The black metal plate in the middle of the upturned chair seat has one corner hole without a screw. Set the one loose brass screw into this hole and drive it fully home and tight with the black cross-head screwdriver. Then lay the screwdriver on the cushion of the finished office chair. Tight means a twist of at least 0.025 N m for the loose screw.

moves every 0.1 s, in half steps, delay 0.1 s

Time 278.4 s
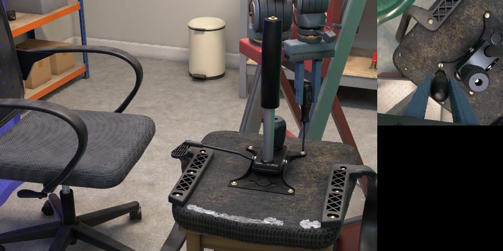C524 R578664652501600500404501472033e572533739

R500502500
R502496502
R502490502500494502500
R502488502500454502500
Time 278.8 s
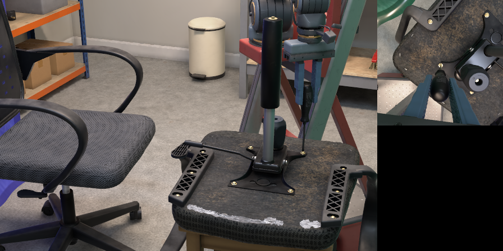C524 R578664653500600500404500472033e572533740

R500494502500412500500
R498498502500390500500
R498500502500384502500
R498498502500384502500
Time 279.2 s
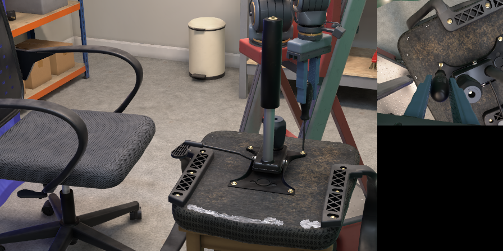C524 R578663653500600500439500421033e572533740

R498498502500386502500
R498498502500386502500
R498500502500384502500
R498500500502384502500
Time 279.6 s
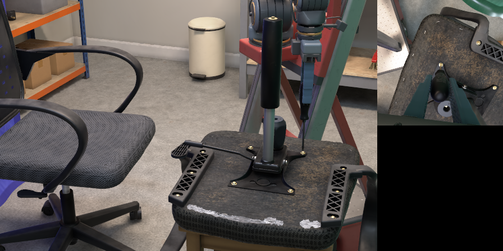C524 R578662653500600500507500400033e572532741

R496500499502384502500
R498500498500386502500
R498500498500386500500
R498498498500386502500
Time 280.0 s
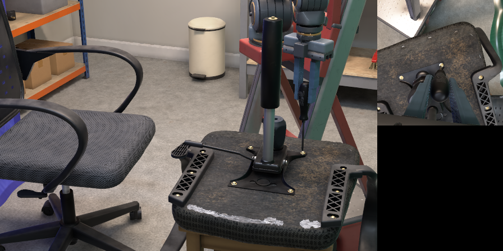C524 R577663653500600500585500447033e572533740

R498498498500384502500
R498498498500384502500
R498500498500384502500
R500500498500384502500
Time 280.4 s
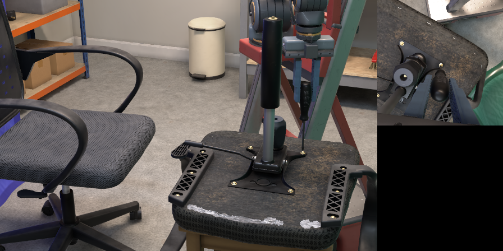C524 R577663652500600500598500518033e572533740

R502500498500384502500
R502500498500384502500
R502500498500386502500
R502500498500386502500
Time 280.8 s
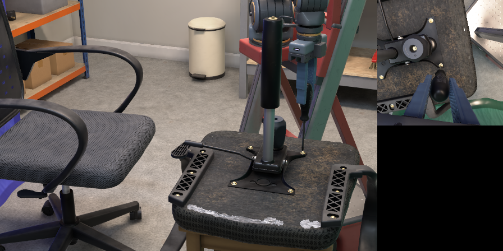C524 R577663652500600500544500590033e572533739

R502498498500384502500
R502498500500384502500
R502500500500384502500
R504500501500386500500
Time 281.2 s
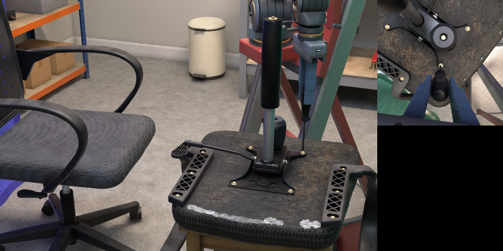C524 R578663652500600500462500593033e572533739

R504500503500384500500
R502500502500384502500
R502500502500392502500
R500504500500432500500
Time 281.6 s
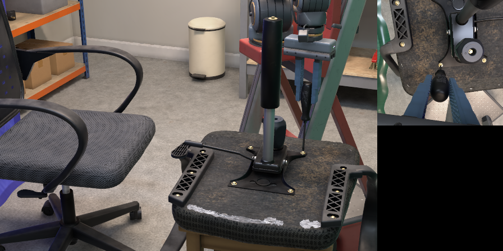C524 R578663652500600500406500534033e572533739

R500510500500482500500
R498510500500542500500
R498504500500588500500
R498504500500612498500
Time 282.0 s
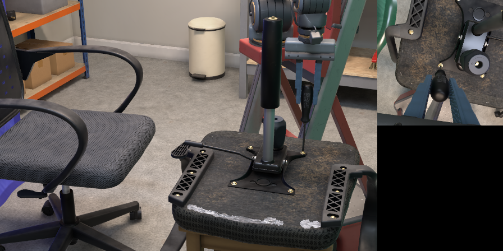C524 R578664652500600500406500535033e572533739

R498504500500616498500
R496504499500618498500
R496504499500618498500
R498504500500618498500
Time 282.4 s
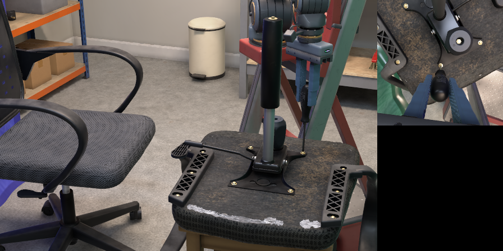C524 R578664652501600500462501593033e572533739

R498504500502618500500
R498504502500618500500
R498502502500616500500
R497502504500616500500
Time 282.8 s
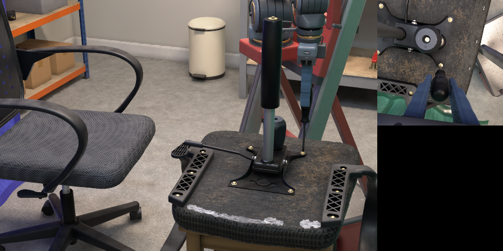C524 R578664652500600500544500590033e572533739

R498504502500616498500
R497504504500618498500
R500504502502616498500
R502502502502616500500
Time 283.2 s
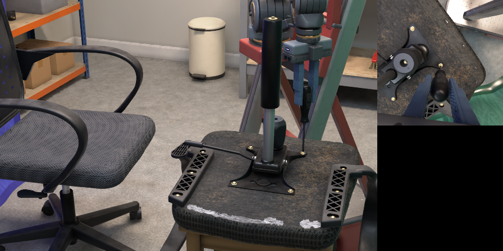C524 R577664652501600500596499527033e572533739

R502502502500616500500
R502502502500618498500
R500502502500616498500
R502502502500616498500
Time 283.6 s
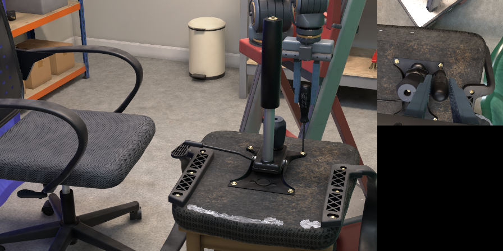C524 R577664653500600500584500446033e572533739

R502502502500616500500
R502502500502616500500
R502502500500614498500
R502502500500616498500
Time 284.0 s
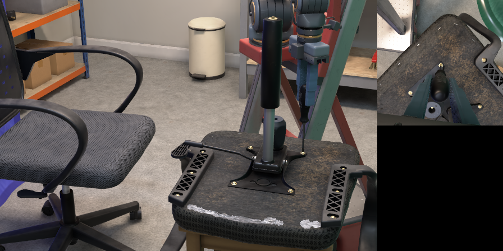C524 R578664653500600500516500401033e572533739

R502502498500616498500
R500502498500616498500
R500502498500614498500
R500502498500616500500
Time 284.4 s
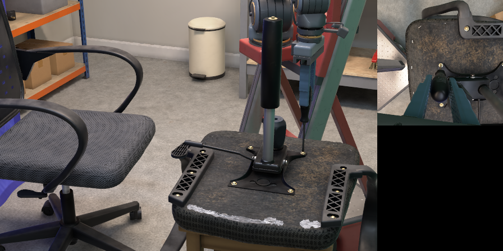C524 R578664653500600500446500416033e572533739

R500502498500608500500
R500502498500568500500
R498502500500526500500
hold
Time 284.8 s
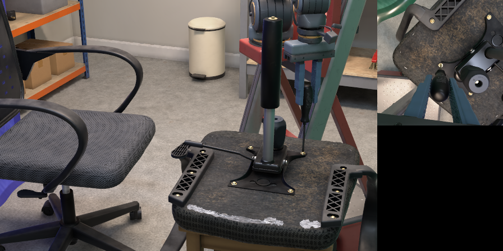C524 R578664652500600500404500472033e572533739

hold
R500496500
R502490500500492502500
R502488502500454502500
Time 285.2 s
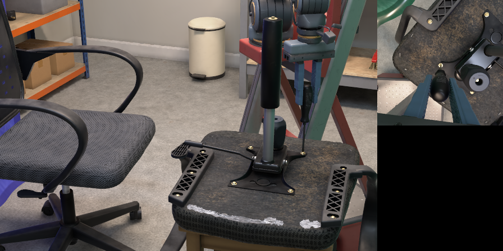C524 R578664653500600500404500472033e572533739

R500492502500410500500
R498498502500388500500
R498500502500386502500
R498498502500386502500
